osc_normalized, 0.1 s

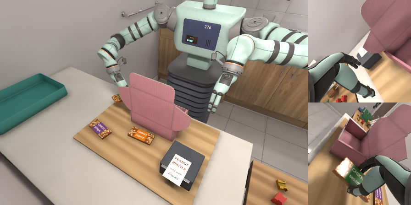R 489 -199 91, 0 -1 -100, 41 91 -1, 45, tips 12 10 105, 18 67 105, 3 68 105. L 454 207 210, 0 0 -100, -100 0 0, 69, tips 13 1 105, 18 -80 105, 4 -80 105. Base. Camera 940 244 600, -64 -38 -67, -53 85 2

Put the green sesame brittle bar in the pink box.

[-0.026, 0.079, 0.081, -0.005, 0.007, -0.162, 0.24, 0.000, 0.000, 0.000, 0.000, 0.000, 0.000, 0.000, 0.000, 0.000, 0.000, 0.000, 0.000, 0.000, 0.000, 0.000, -0.71, 0.000, 0.000, 0.000, 0.000, 0.000, 0.000, 0.000, 0.000, 0.000, 0.000, 0.000, 0.000]
